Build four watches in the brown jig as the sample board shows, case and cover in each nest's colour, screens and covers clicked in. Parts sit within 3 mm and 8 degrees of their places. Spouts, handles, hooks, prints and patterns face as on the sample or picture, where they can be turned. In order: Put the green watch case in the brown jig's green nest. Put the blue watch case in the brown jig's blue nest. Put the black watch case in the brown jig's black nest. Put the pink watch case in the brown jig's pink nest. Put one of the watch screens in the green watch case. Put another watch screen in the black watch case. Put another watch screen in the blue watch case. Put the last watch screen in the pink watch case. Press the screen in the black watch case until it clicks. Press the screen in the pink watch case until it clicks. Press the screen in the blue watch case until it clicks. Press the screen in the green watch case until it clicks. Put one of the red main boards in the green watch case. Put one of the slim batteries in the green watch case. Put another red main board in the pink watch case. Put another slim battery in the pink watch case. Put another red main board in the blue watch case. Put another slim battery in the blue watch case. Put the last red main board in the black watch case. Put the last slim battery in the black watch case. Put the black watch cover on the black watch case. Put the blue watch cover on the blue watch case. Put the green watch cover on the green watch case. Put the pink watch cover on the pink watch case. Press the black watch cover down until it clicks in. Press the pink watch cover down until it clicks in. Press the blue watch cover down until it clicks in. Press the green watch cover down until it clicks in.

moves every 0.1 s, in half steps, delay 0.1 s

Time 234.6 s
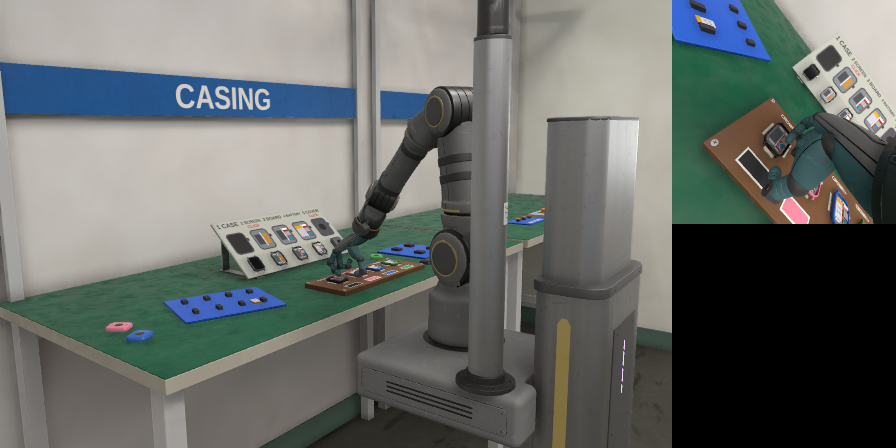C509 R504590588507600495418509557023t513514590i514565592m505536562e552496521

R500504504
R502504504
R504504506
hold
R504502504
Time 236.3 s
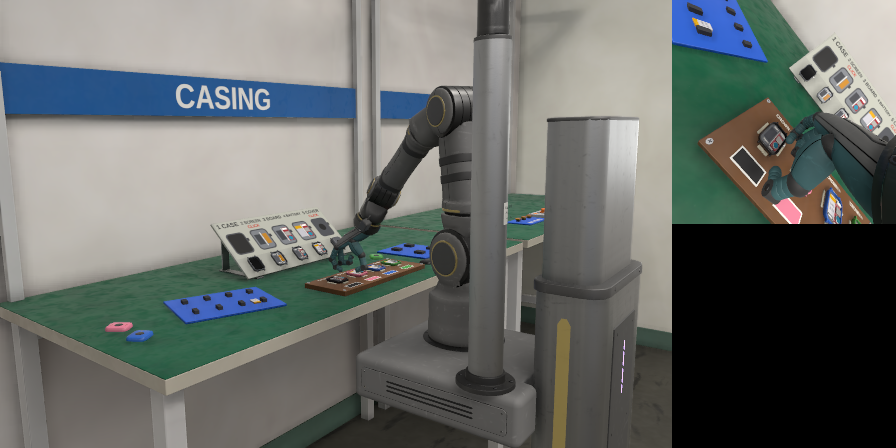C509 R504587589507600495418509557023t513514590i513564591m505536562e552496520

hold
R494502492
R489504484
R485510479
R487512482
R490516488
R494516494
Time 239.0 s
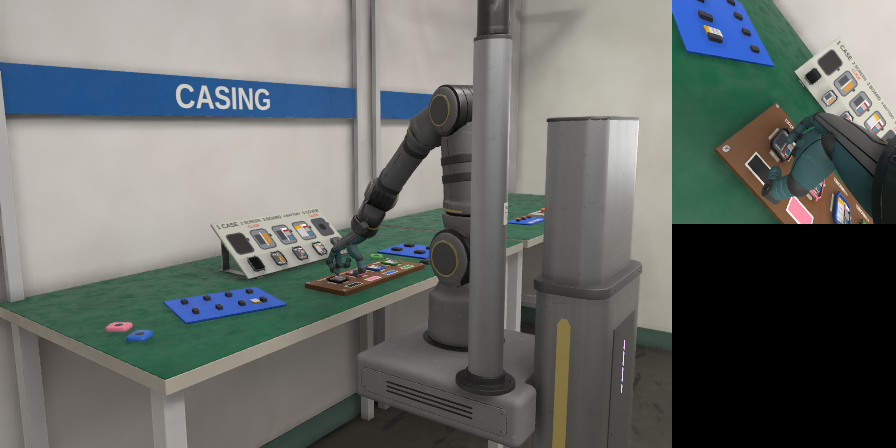C509 R503588584507600495418509557023t513514590i513564591m505536562e553496517

hold
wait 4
R500496502t500501500i500499500
R498492502t500502500i500498500m500500498
R490484496500502500500t500501500i500499500m500501500
R478480491502506500500t500502500i500498500m500500499
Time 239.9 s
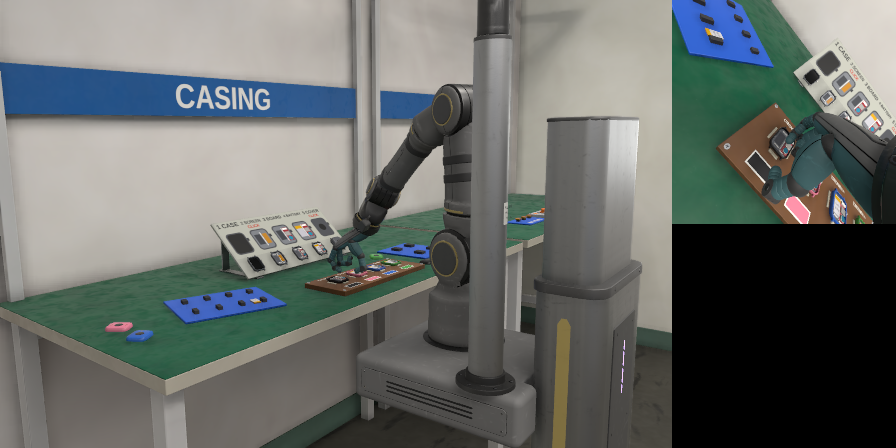C509 R504587584507600495418509557022t513515590i513564591m505536562e555495516

R457476476502510502500t500499500i500499500m500500501
R435474465502516502500t500501500i500498500m500500499
R408476448504520504500i500501500m500500501
R387480436504526504500i500501500
R373492429506528506500
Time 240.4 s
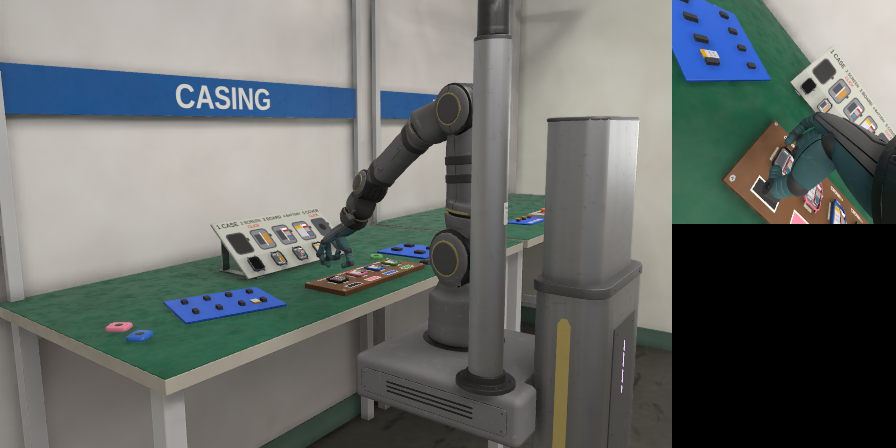C509 R492582577506600496424507564020t513516590i514562591m505536562e555495512

R369504427504530506500
R367516427504530506500
R367524427504530506500
R379526435504528508500
R396526446504524508500
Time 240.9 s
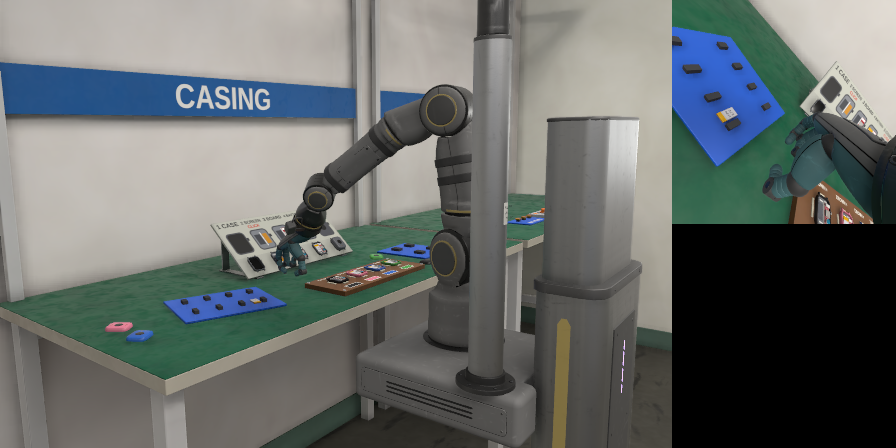C509 R469583563504600498436504577020t513517590i514563591m505536562e547496517

R424520461504520508500
R449516474
R471508485
R488504494500504502500
hold
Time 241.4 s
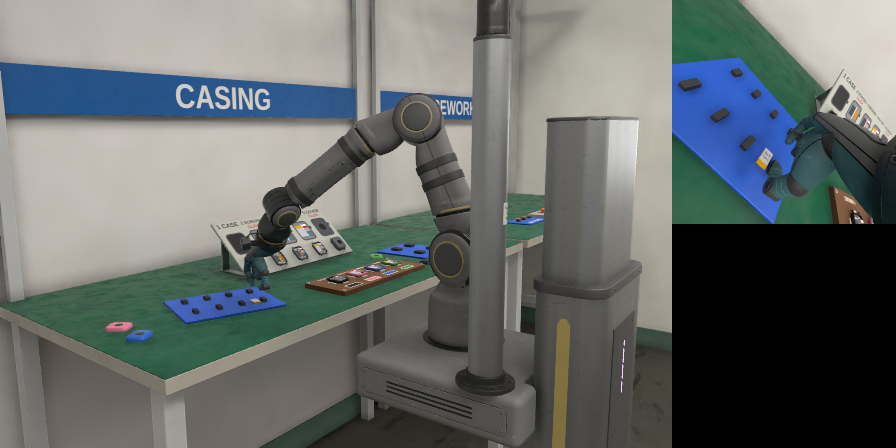C509 R453587555500600500446500584020t513517590i514563591m505536563e536500525

hold
hold
hold
hold
hold
R502500502
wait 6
R500510502t500501500i500499500
R500522502500498498500t500502500i500498500m500500498e493506516
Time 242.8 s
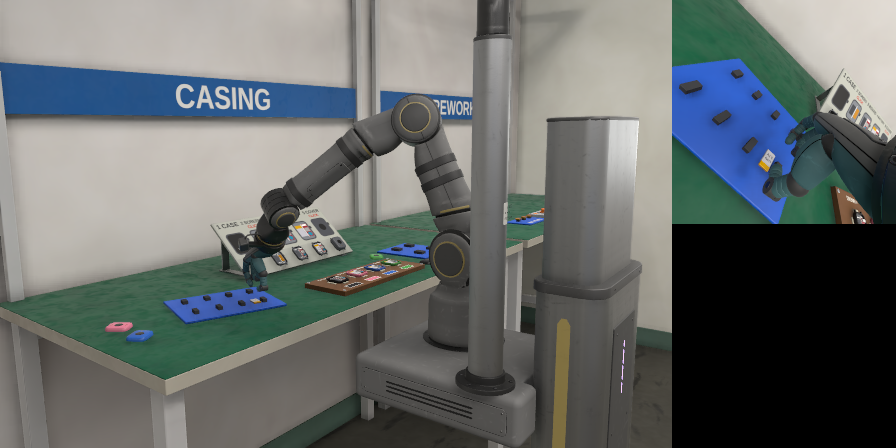C509 R453588554500600500447499585020t513517590i514563591m505536563e536500525

R500532502t500501500i500499500m501500500
R500532502t500502500i500498500m500500499
R500528502t501500500i500499500m500500501
R500520500t500501500i500498500m499500500
R500512502t500499500i500500501m500500501
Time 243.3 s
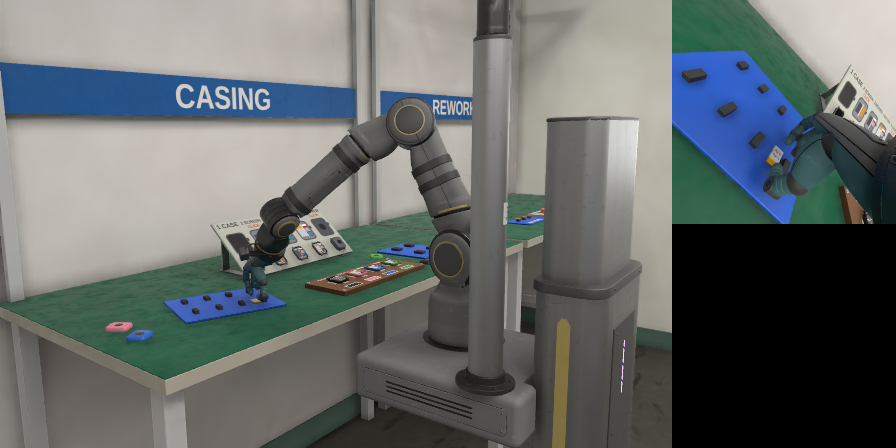C509 R453593555501600500447500585018t513518590i514561591m505536562e534501528

hold
Ri500501500
hold
hold
Rt501505500i501495500
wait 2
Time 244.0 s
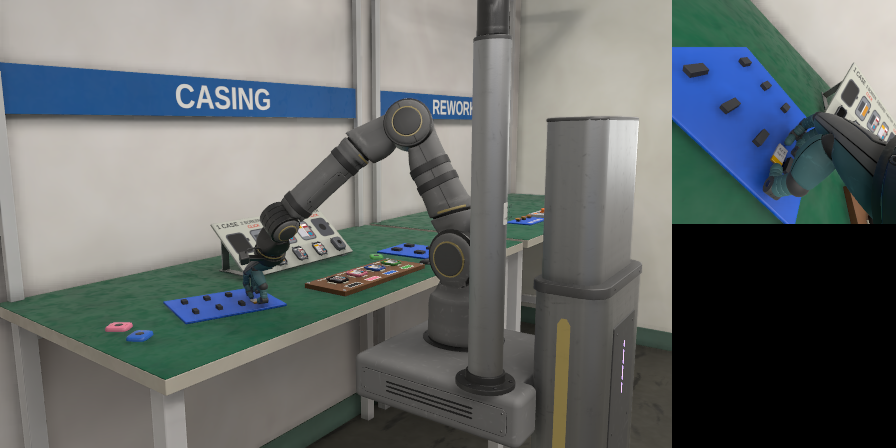C509 R453594555500600500447500585018t514518590i514560591m505536563e533502528

Ri500495500
Rt500498500i500499500
Rt500499499i500498499m500500499
Rm500500497
Rt500502499i500497499
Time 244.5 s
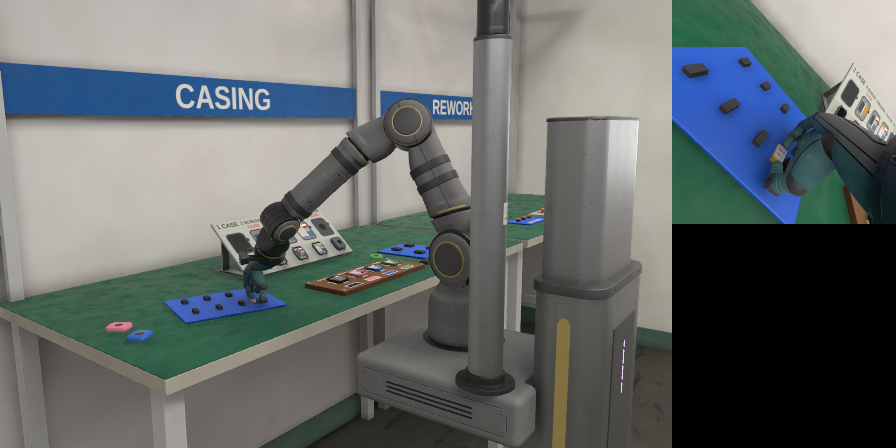C509 R453594555500600500447500585013t514520590i515555591m505536562e533502528

Rm500500497
Rm500500498
Rm500500498
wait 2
R500494500
R500486502
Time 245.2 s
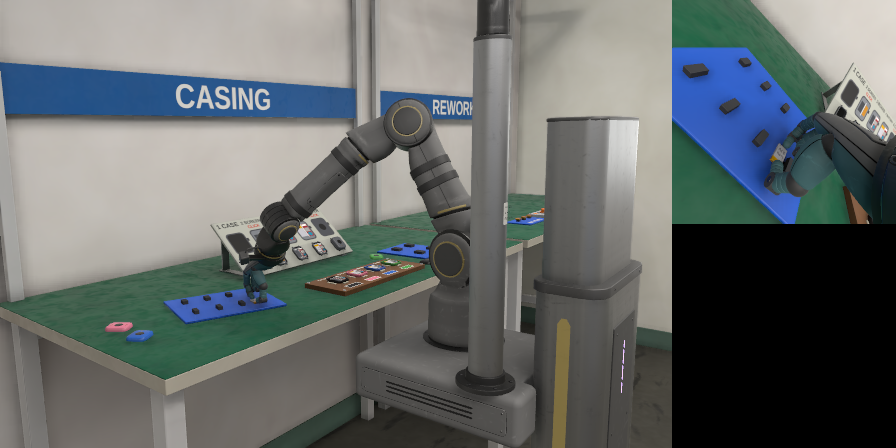C509 R453594555500600500447500585012t514521590i514555592m505536558e533502528

R504470504500508500500
R510458508500518500500
R519450515500536500500
R529448523500554500500
R541450532500576500500
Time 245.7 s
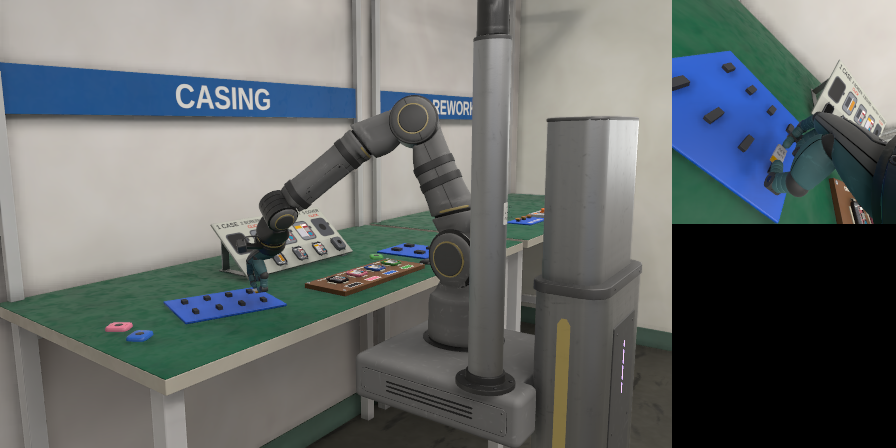C509 R455588556500600500457500590012t514521590i514555592m505536558e535500526

R552454538500594500500
R558468544500608500500
R560482544500614500500
R562492548500618500500
R564498547500618498500
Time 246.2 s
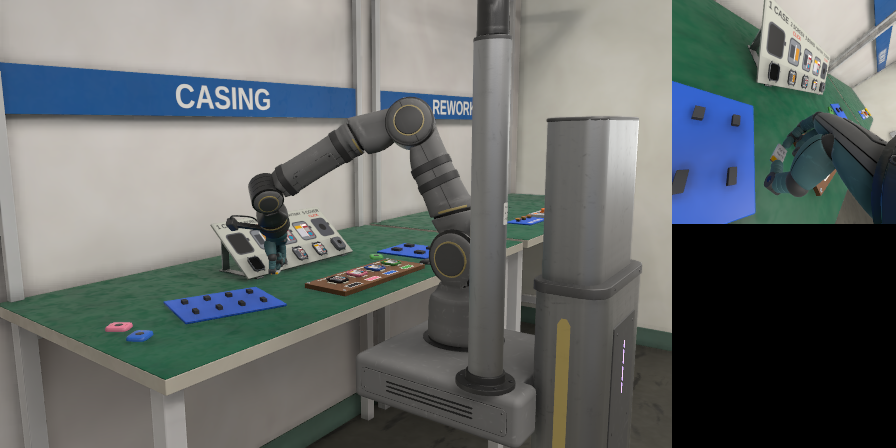C509 R466580565499600500532500595012t514521590i514555592m505536558e532502528

R564500547500618498500
R564500545500618498500e470532547
R562500546500618498500
R562502548500618500500
R562508548500616500500
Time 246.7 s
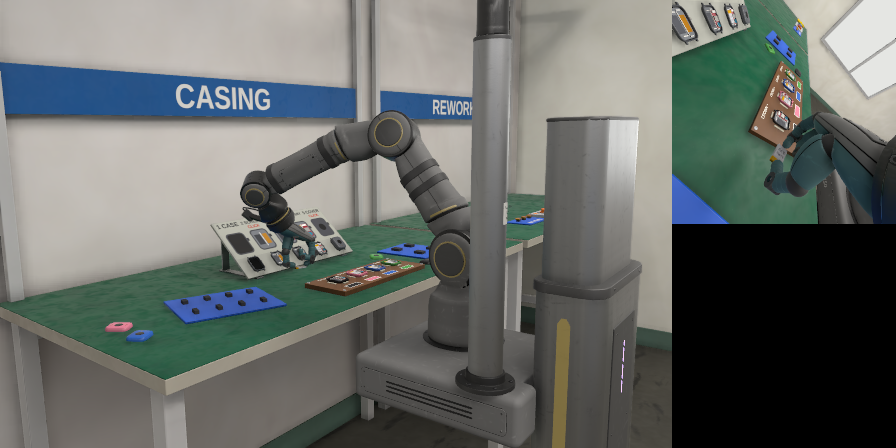C509 R479580574500600500592500539012t514521590i514555592m505536558e525508536

R564516547500616500500
R562522546500614498500
R560526546500612498500
R554528540500600498500e495526534
R545528534500584500500e493520520
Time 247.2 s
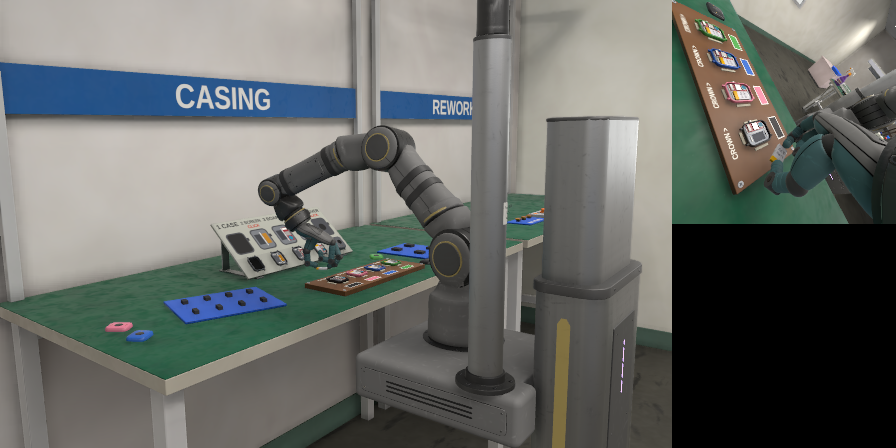C509 R491585584500600500592500461012t514521590i514555592m505536558e524515546

R533522525500560500500e490514508
R521516517500540500500e492510504
R510508510500522500500
hold
hold
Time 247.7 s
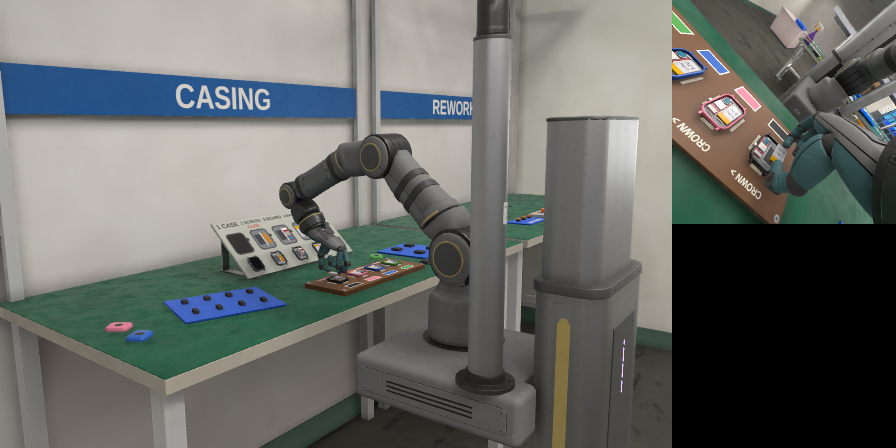C509 R495588587500600500577500436012t514521590i514555592m505536558e523517547

hold
hold
hold
hold
hold
R500500498
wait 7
R502506500508500496500e485500485
R504512500514500489500e471502471
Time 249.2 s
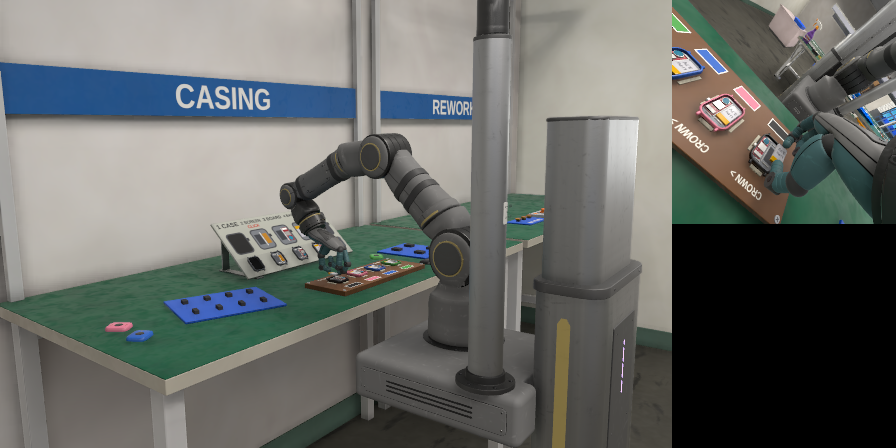C509 R495588587500600500577500436012t514521590i514555592m505536558e523516547

R504516500514500489500e467504469
R502514500510500492500e475504479
Re486504491
R500506502t499501500
hold
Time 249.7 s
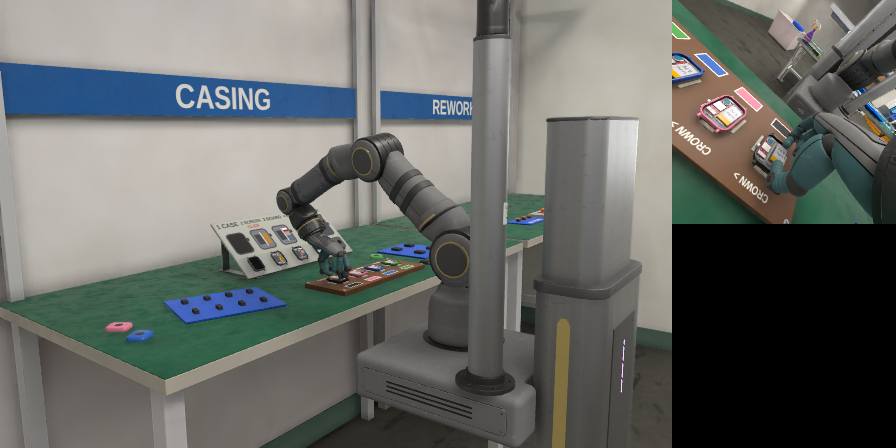C509 R496591587506600507577500436012t514521590i514555592m505536558e518517542

hold
hold
hold
R502500498
hold
hold
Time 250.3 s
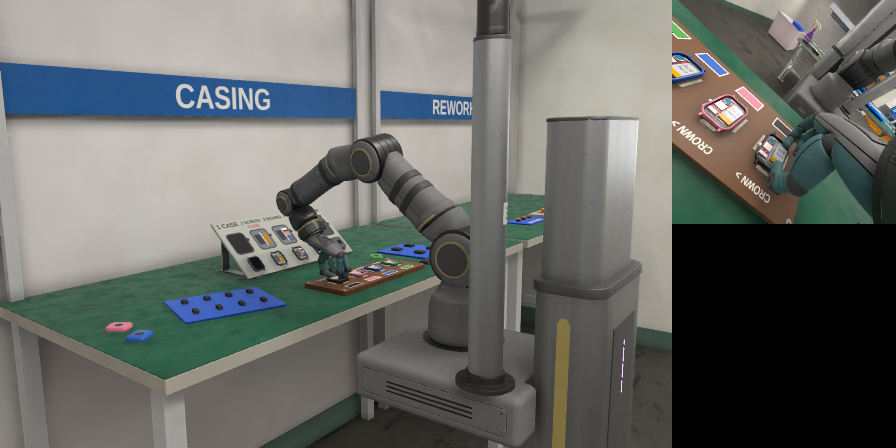C509 R496591587506600507577500436012t514521591i514555592m505536558e518517542

hold
hold
hold
R498498502
hold
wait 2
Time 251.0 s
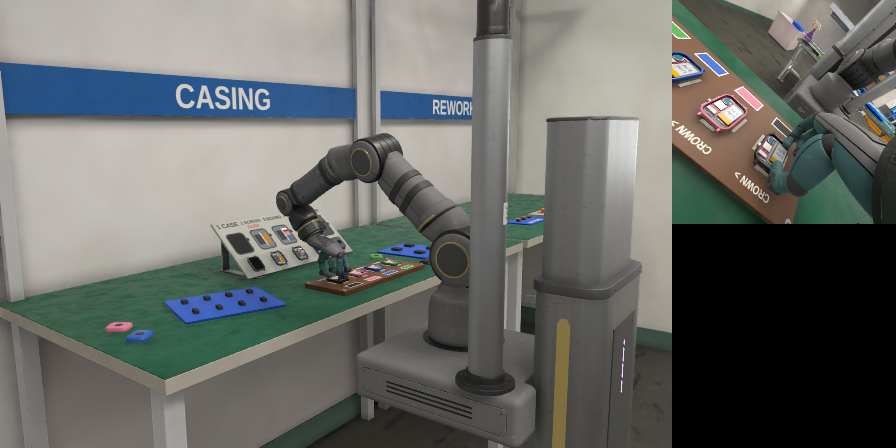C509 R496591587506600507577500436012t514521591i514555592m505536558e518517542

hold
Ri500498499
Rt501500500i500499500
Rt500499500i500501500
Rt500498500i500502500
Rt499497500i499503500
Rt499495500i499506500m500500502
Rt499497500m500500503
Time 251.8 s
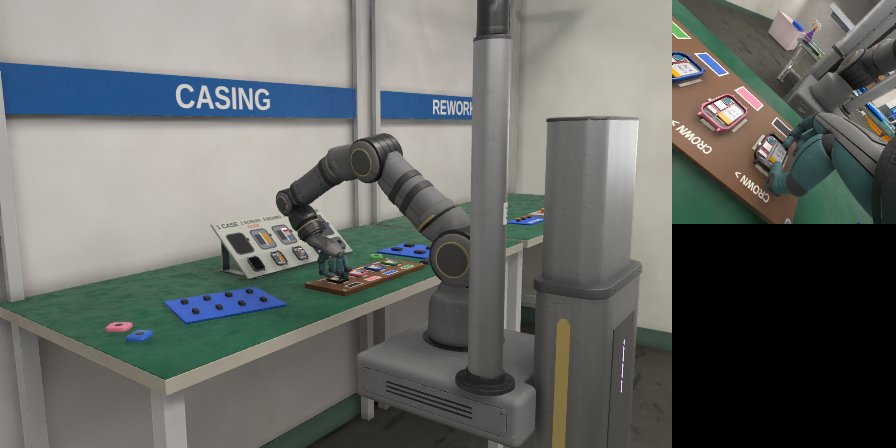C509 R496591587506600507577500436015t514519591i514557592m505536558e518517542

Rm500500504
hold
hold
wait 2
R500494500t500496500i499505500
R502486500t499494500i499507500
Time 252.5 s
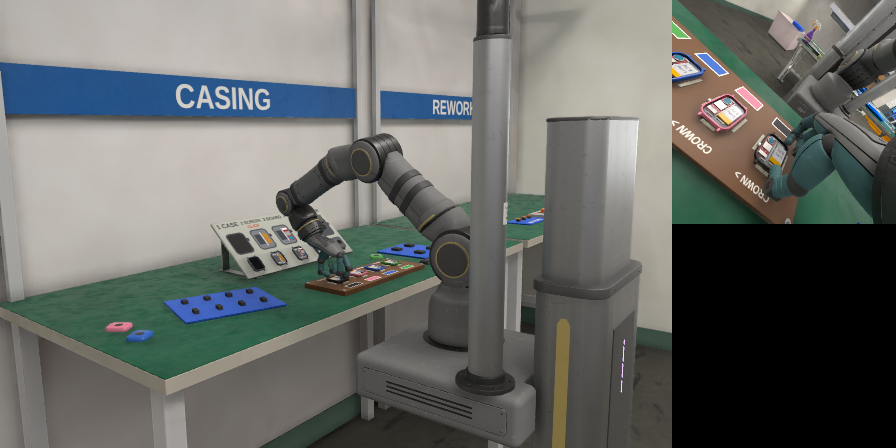C509 R496591587506600507577500436020t513516591i514562592m505536562e518517542

R506474504500494500500
R512464512500486498500
R525458523498468498500
R537454535496450498500t500499500
R554454548494428496500t501499500
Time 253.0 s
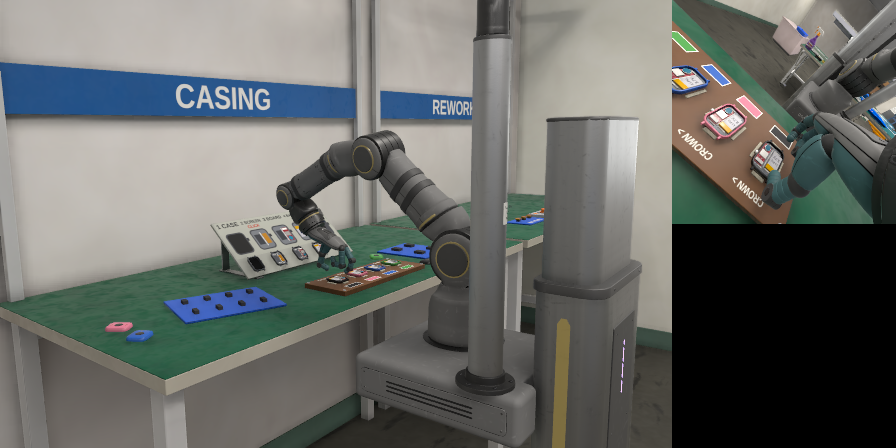C509 R497586589506600507581500441029t512511591i513569592m505536562e519515541

R566458559494412496500
R577470569494400494500
R581480573492392494500
R583490575492388494500
R585496577494386496500
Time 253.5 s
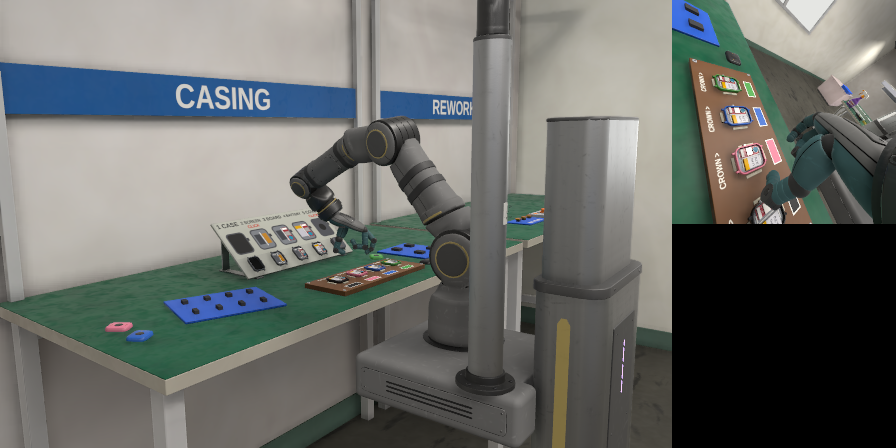C509 R512578602504600505600496505030t513510591i513569592m505536562e529506536

R585498577494386496500
R585500577494386498500
R583500575494388498500
R581500573496390498500
R579500569496394500500
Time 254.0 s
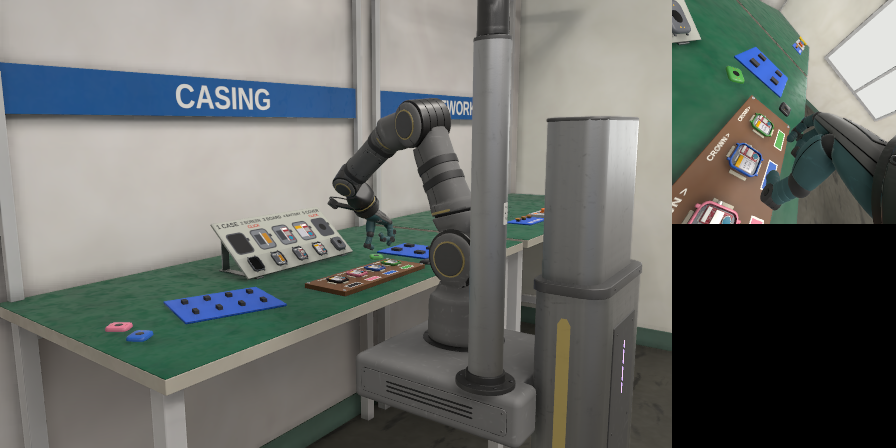C509 R528578618503600502567496575030t513510591i513569592m505536562e543499530

R575502567496398500500
R571504563498406500500
R566504559500414500500
R564510557500420500500
R562518558500420500500
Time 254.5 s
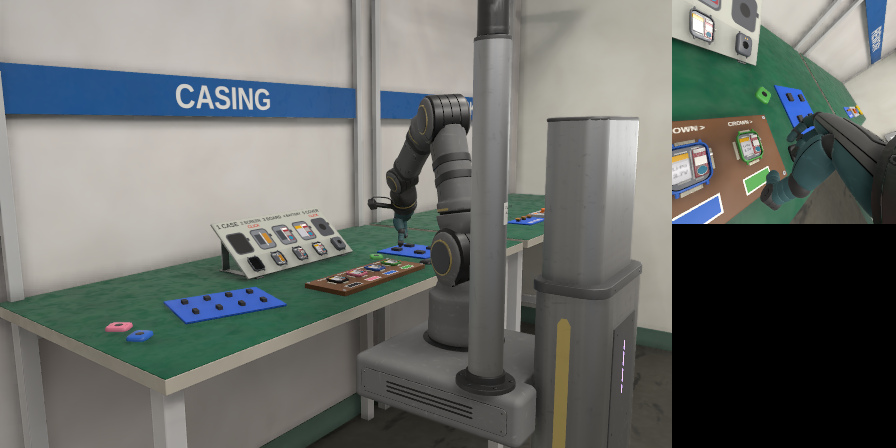C509 R541579629502600500510499599030t513510591i513569592m505536562e550499532

R564524559498416502500e599538572
R567530563498410504500
R567532561500410504500
R560536558500418504500
R548534544502434504500
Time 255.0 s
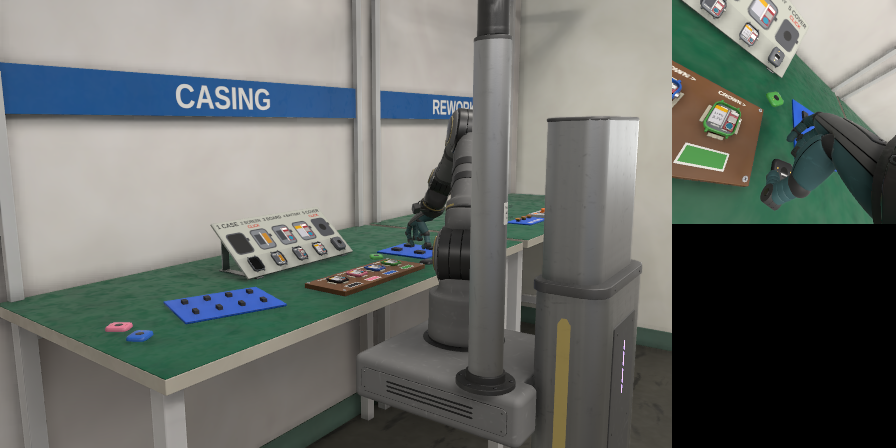C509 R554584641502600499453501589030t513510591i513569592m505536562e568507547

R533528531500454502500
R521518517500472502500
R508508508500486500500
hold
hold
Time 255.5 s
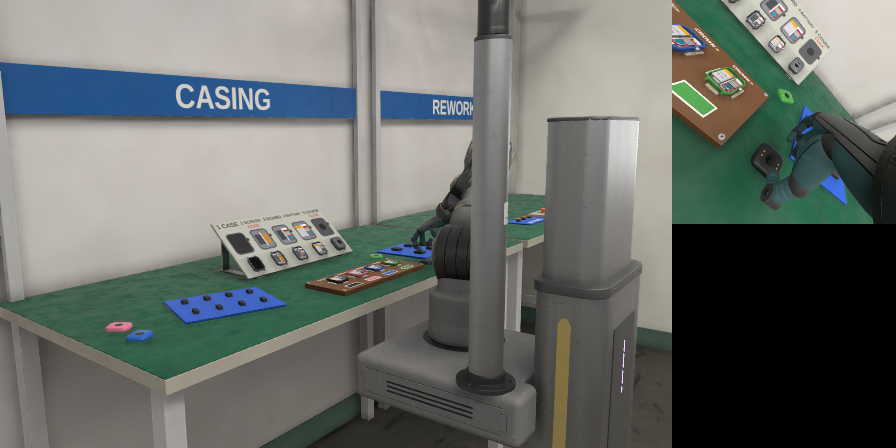C509 R561589648500600500427500568030t513510591i513569592m505536562e578519558

hold
hold
hold
R498500500
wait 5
R498510500
R498522500500502500500
R500532500
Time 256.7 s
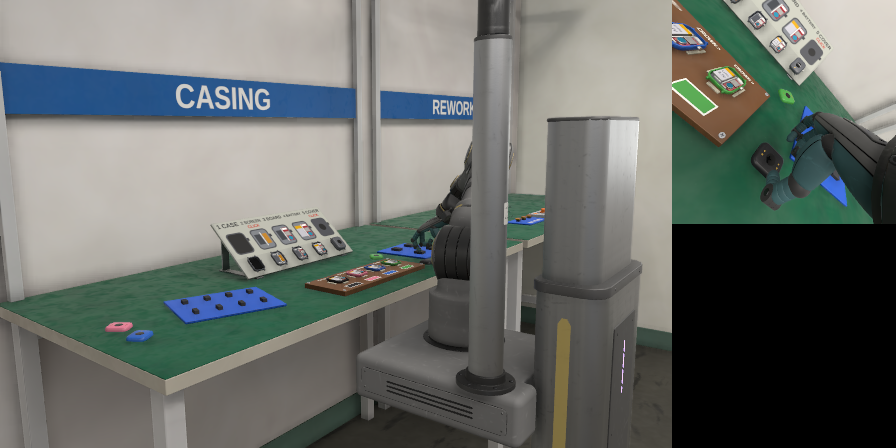C509 R560590648500600500427500568030t513510591i513569592m505536562e578520558

R500534500
R500528500
R498520500
R498512500
hold
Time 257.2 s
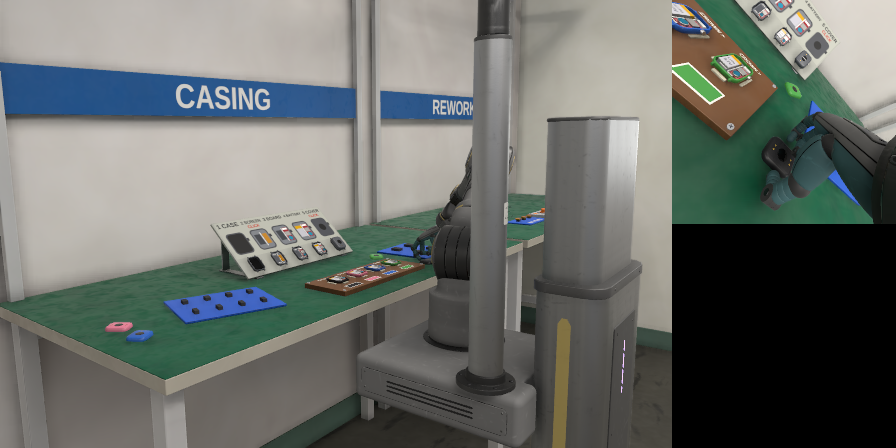C509 R561596648500600500427500569030t513510591i513569592m505536562e579521559

hold
Rt499500500
Rt500500499
hold
Rt501504500i501495500
Rt501505500
Ri501495500
Rt500504500i500495500
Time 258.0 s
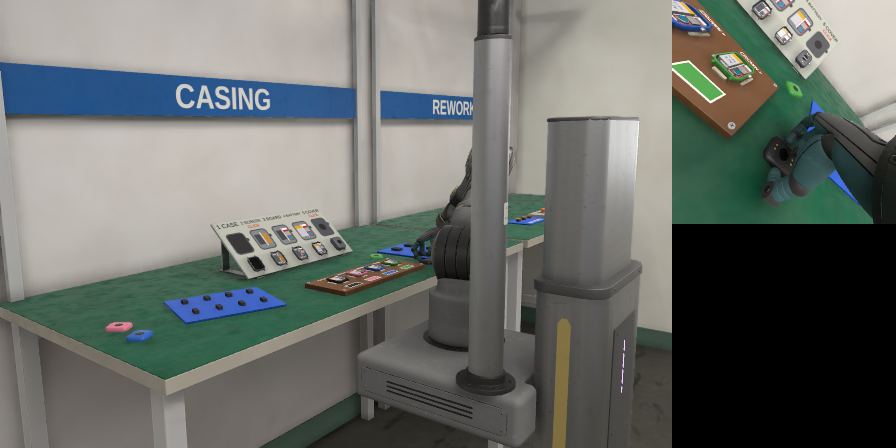C509 R560596648500600500427500569025t513513591i514565592m505536562e579521559

Rt500503500i500495500
Rt499500500i500499500
Rt500500499i501498499m500500499
Ri500498499m500500498
Rt500502499i500497499m500500497
Rt500502500
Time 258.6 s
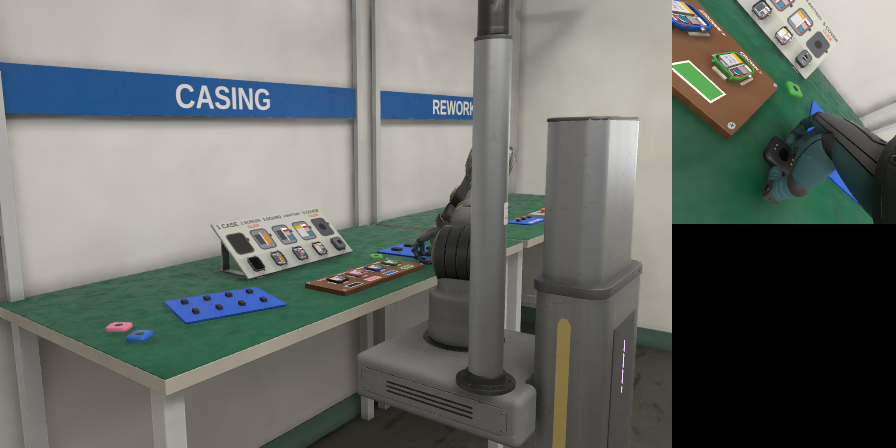C509 R560596648500600500427500569022t513514590i514562591m505536561e579521559

Rm500500498
Rm500500498
hold
hold
R500492500
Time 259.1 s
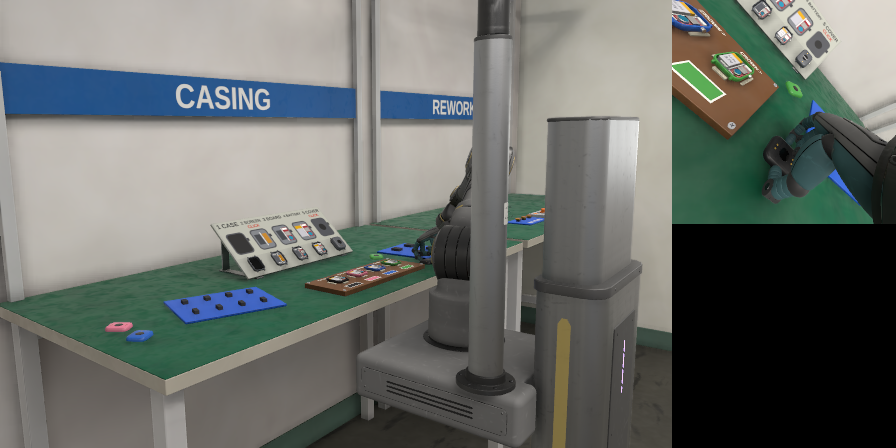C509 R560596648500600500427500569022t513515591i514562591m505537558e579521559

R498482500500502500500
R494464494500506500500
R483450487500510500500
R467440473500522500500
R448436456500532500500
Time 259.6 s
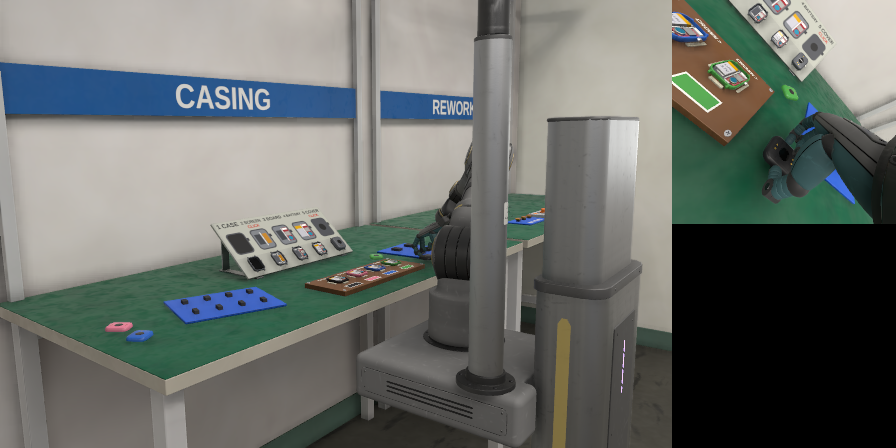C509 R559590647500600500430500571022t513515591i514562591m505536557e577516555

R427438437500548500500
R411444419500560500500
R402458410498566498500
R398472408498568498500
R402486412500566500500
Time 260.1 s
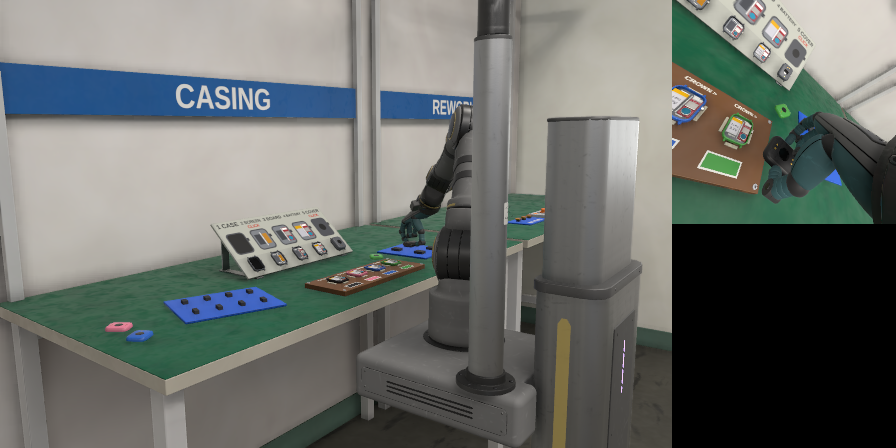C509 R546580634500600500456500590022t513515591i514562591m505536557e564502540

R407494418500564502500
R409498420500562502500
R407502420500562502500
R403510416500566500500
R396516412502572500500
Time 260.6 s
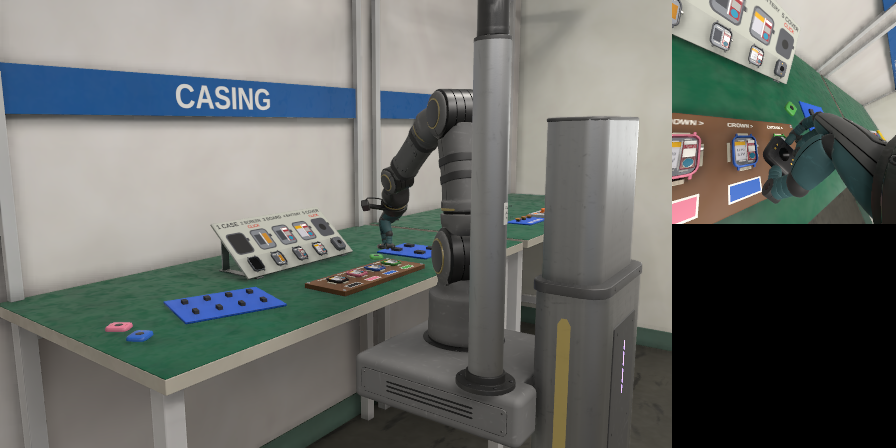C509 R525579614500600499503501600022t513515591i514562591m505536557e552496523

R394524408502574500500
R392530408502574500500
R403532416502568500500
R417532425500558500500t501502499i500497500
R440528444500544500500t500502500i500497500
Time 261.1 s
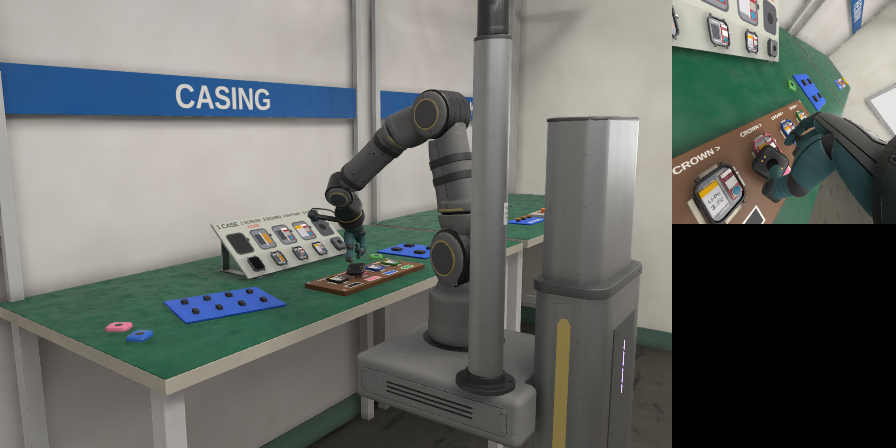C509 R506583597500600500546500589020t513516591i514560591m505536557e546498525

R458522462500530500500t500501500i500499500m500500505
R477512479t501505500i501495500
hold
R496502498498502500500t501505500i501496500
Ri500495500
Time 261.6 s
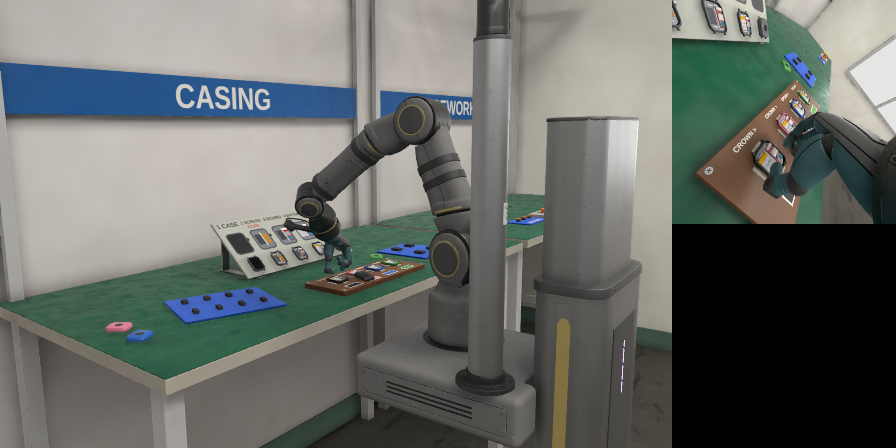C509 R498587589500600500564500577014t514520590i515556591m505536562e539500530

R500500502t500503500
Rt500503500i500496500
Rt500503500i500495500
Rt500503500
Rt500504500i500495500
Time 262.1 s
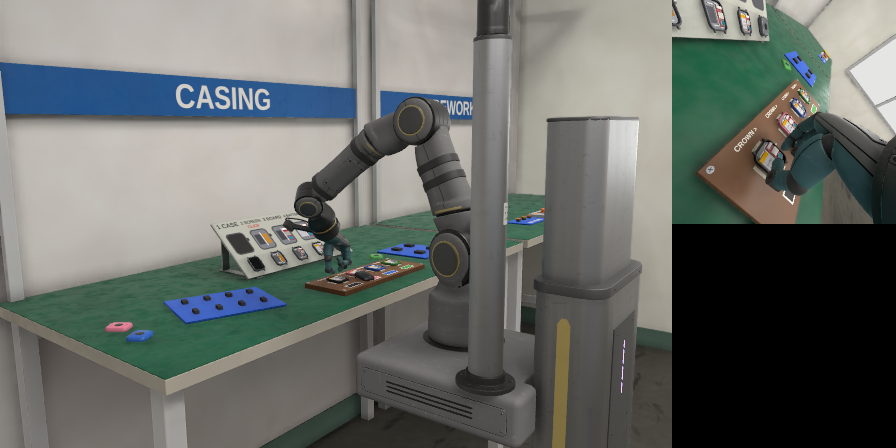C509 R498588589500600500564500577006t515525591i515550591m505536562e539500530

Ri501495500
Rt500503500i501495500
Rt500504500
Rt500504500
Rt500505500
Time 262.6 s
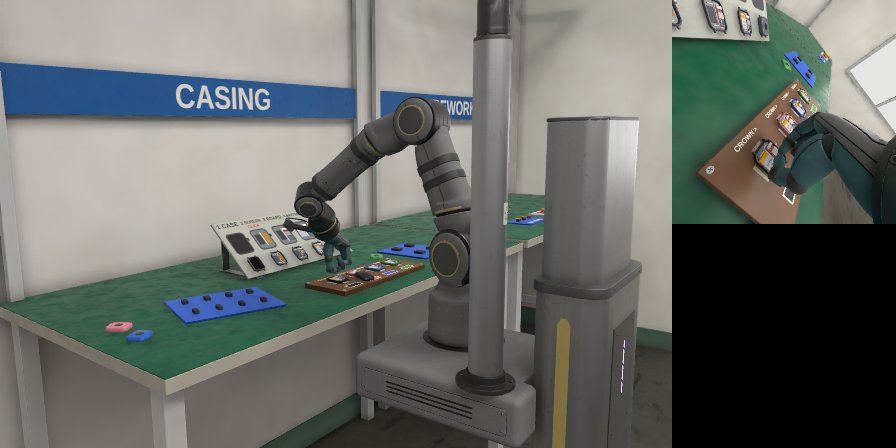C509 R498588589500600500564500577000t515529591i516543592m505536562e539500530

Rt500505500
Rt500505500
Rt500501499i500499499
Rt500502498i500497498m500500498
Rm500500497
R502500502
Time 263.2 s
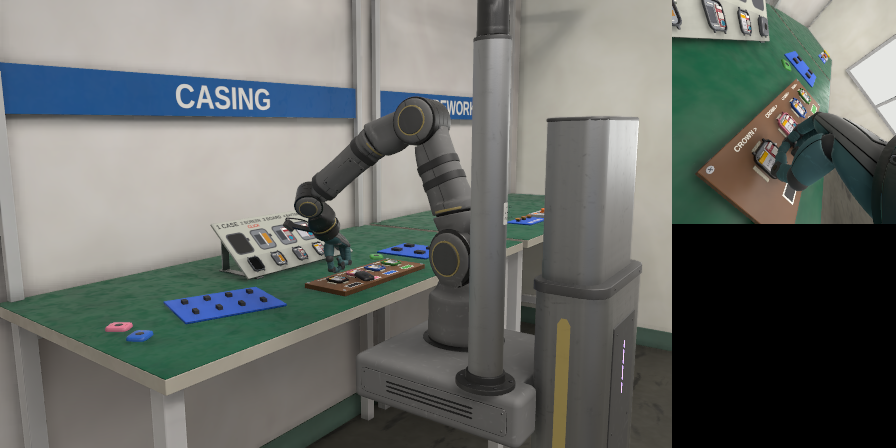C509 R498588589500600500564500577000t514533591i516543592m505537562e539500530

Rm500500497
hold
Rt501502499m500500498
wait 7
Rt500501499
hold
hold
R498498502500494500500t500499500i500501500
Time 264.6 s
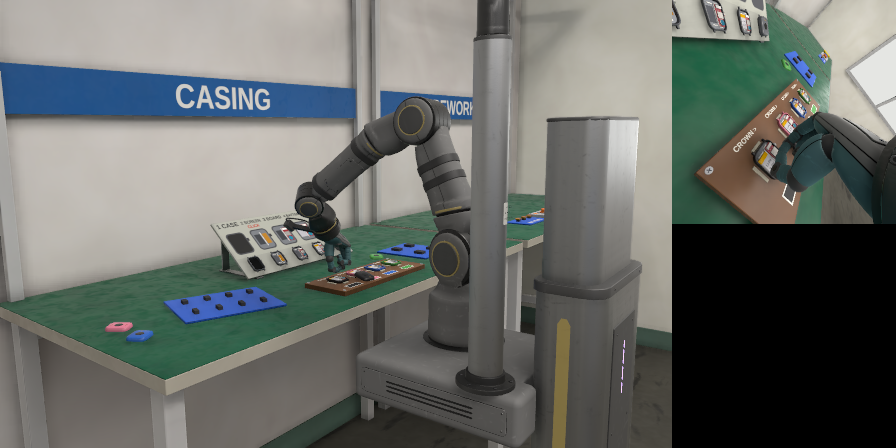C509 R498588589500600500564500577000t515533590i516542591m506537557e539500530

R498496504502484500500t499491502i499512502m500500502
R496490510502466502500t497482502i497523501m500501503
R497486516504448502500t498479501i497525500
R497482522504424502500t498485499m500500504
R499482526506408502500t500491498
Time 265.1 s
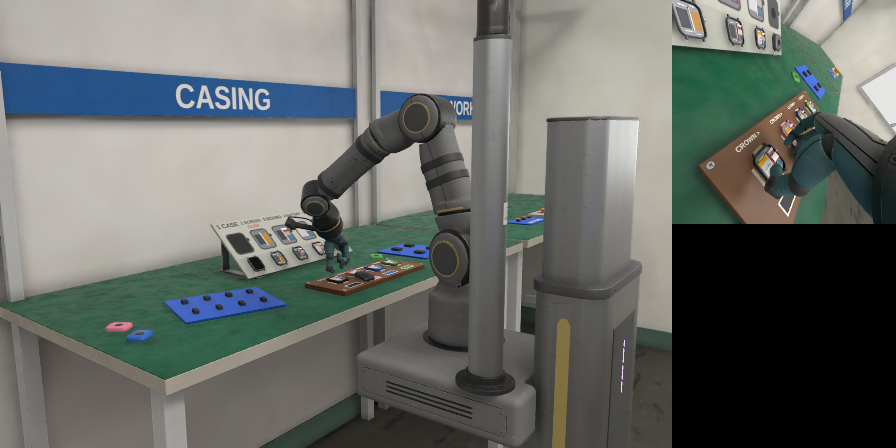C509 R497586591499600501548499588023t512515592i513564592m506537560e541499528

R501482530506398502500t501497499i500502499
R505484530508398502500
R509488528508406502500
R513492522508416502500
R513496518506432502500
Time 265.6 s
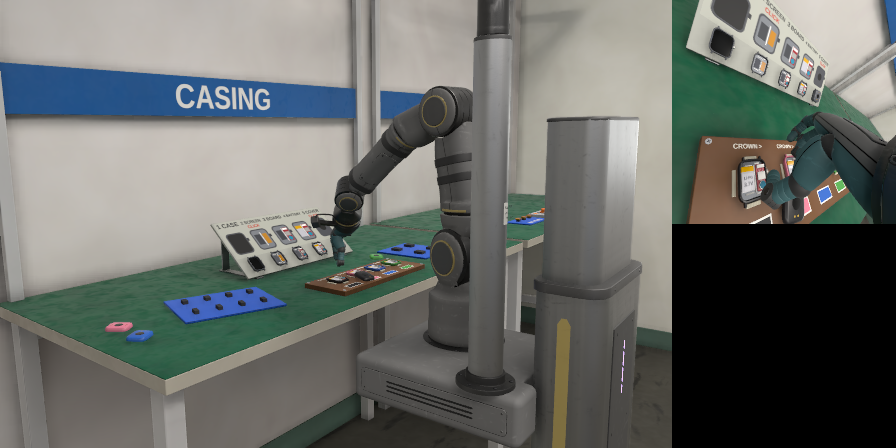C509 R498583597496600504476495597030t513510591i513569591m506537563e551496519

R513498516506448500500
R511498514506458500500
R510498512504464500500
R512500510504462498500
R512500508504460498500
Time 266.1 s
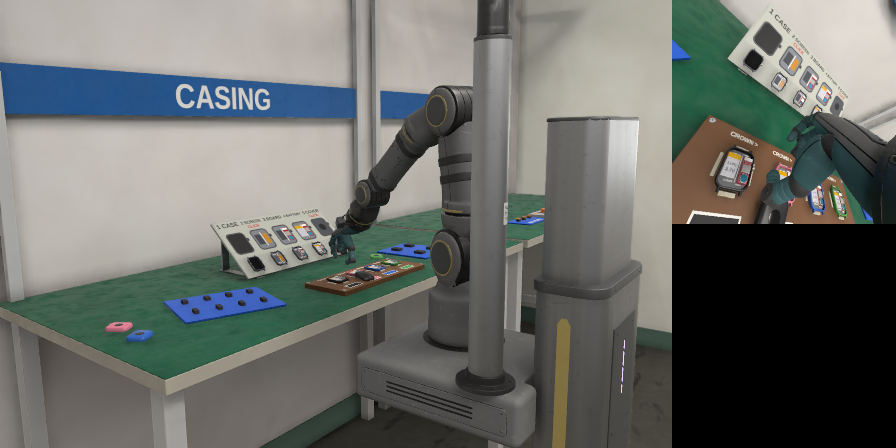C509 R500583599495600506449492586030t513510591i513569591m506537563e552496519

R512500508506458500500
R514498507506450500500
R518496507508434500500
R526498505512416498500
R532500499514400497500
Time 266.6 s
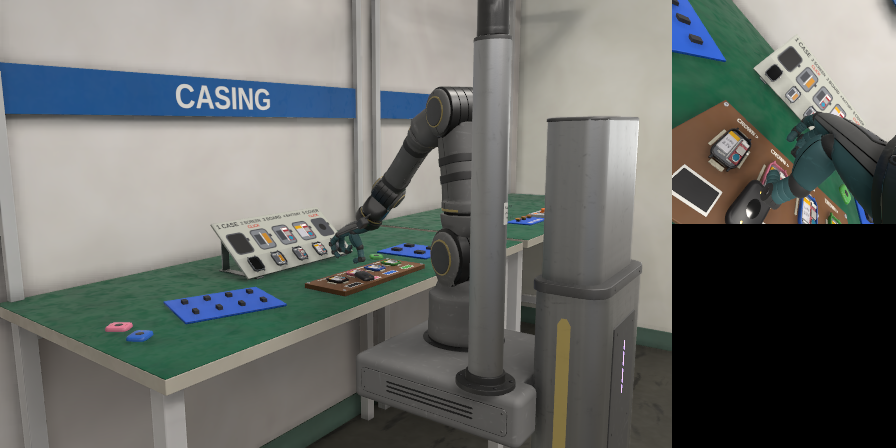C509 R503583600494600507423491563030t513510591i513569591m506537563e552496521

R534500493516390495500
R535504485518384493500
R533506479518384491500
R531510473518386491500
R527510471516396489500
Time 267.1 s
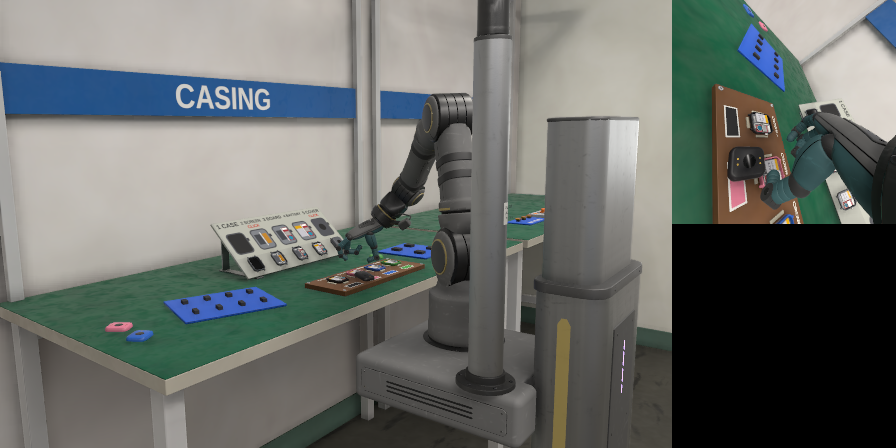C509 R510583598490599513401491490030t513510591i513569591m506537563e552498531

R523510473514410491500
R519510477512430492500
R513508483508452494500
R508504490504470496500
hold
